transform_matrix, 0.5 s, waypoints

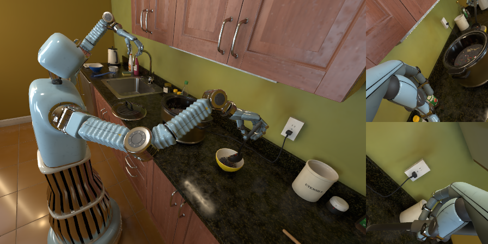R 627 -612 281, 4 -32 -94, 93 -33 15, 11, tips 17 74 126, 25 105 127, 6 98 125, -11 97 122, -27 99 105. L 530 311 419, 0 0 -100, -71 71 0, 46, tips 16 -58 127, 25 -120 127, 6 -121 127, -11 -121 123, -27 -124 106. Camera 25 -849 652, 58 63 -52, 78 -61 13
right matrix: 0.359 0.933 0.040 0.627 0.887 -0.328 -0.325 -0.612 -0.290 0.152 -0.945 0.281; gripper: 0.011; thumb: 0.017 0.074 0.126; index: 0.025 0.105 0.127; middle: 0.006 0.098 0.125; ring: -0.011 0.097 0.122; little: -0.027 0.099 0.105
left matrix: -0.707 -0.707 -0.003 0.530 -0.707 0.707 0.001 0.311 0.002 0.002 -1.000 0.419; gripper: 0.046; thumb: 0.016 -0.058 0.127; index: 0.025 -0.120 0.127; middle: 0.006 -0.121 0.127; ring: -0.011 -0.121 0.123; little: -0.027 -0.124 0.106

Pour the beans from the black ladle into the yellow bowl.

right matrix: 0.260 0.953 0.154 0.620 0.791 -0.119 -0.600 -0.552 -0.554 0.278 -0.785 0.286; gripper: 0.000; thumb: 0.020 0.086 0.122; index: 0.023 0.090 0.122; middle: 0.006 0.097 0.125; ring: -0.011 0.097 0.121
left matrix: -0.703 -0.711 -0.001 0.530 -0.711 0.703 0.006 0.311 -0.004 0.005 -1.000 0.419; thumb: 0.016 -0.059 0.127
